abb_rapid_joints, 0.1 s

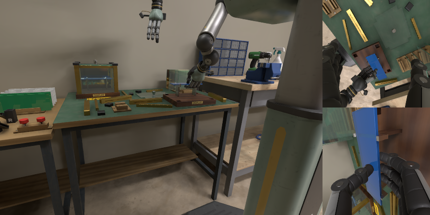R joints 89 -9 -138 107 -77 -57 44, 506 -44 888, 76 -4 -65, -65 4 -76, 7, tips 0 -14 145, 23 11 148, 0 11 148, -23 11 148. L joints 123 13 -129 79 -67 35 -60, 620 137 1138, 2 4 -100, 84 -54 -1, 126, tips 0 76 145, 23 -74 147, 0 -74 147, -23 -74 147. Torso joints 825. Base. Camera -308 513 1027, 87 -40 -29, -41 -91 3
T_ROB_R: MoveAbsJ [88.7,-8.5,-138.4,107.2,-76.6,-56.7,44.4], vmax, fine, tool0;
T_ROB_R: g_MoveTo 7.4;
T_ROB_R: Set_thumb [0.0,-13.9,144.7];
T_ROB_R: Set_index [23.0,11.1,147.7];
T_ROB_R: Set_middle [0.0,11.1,147.7];
T_ROB_R: Set_ring [-23.0,10.8,147.7];
T_ROB_L: MoveAbsJ [122.6,12.7,-129.4,78.8,-67.1,35.0,-60.4], vmax, fine, tool0;
T_ROB_L: g_MoveTo 126.1;
T_ROB_L: Set_thumb [0.0,76.3,145.1];
T_ROB_L: Set_index [23.0,-74.5,146.7];
T_ROB_L: Set_middle [0.0,-74.2,147.0];
T_ROB_L: Set_ring [-23.0,-74.1,146.6];
Set_torso [825.2];
Set_base [0.0,0.0,0.0];

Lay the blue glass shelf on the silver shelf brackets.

T_ROB_R: MoveAbsJ [88.8,-8.4,-138.4,107.0,-75.8,-56.4,43.6], vmax, fine, tool0;
T_ROB_R: g_MoveTo 16.9;
T_ROB_R: Set_thumb [0.0,-19.9,144.7];
T_ROB_R: Set_index [23.0,18.1,147.7];
T_ROB_R: Set_middle [0.0,18.1,147.7];
T_ROB_R: Set_ring [-23.0,18.8,147.7];
T_ROB_L: MoveAbsJ [122.6,12.7,-129.4,78.7,-67.1,35.1,-60.5], vmax, fine, tool0;
T_ROB_L: Set_thumb [0.0,76.1,145.2];
T_ROB_L: Set_index [23.0,-74.4,146.7];
T_ROB_L: Set_middle [0.0,-74.1,147.0];
T_ROB_L: Set_ring [-23.0,-73.3,146.7];
Set_base [-0.1,0.0,0.0];
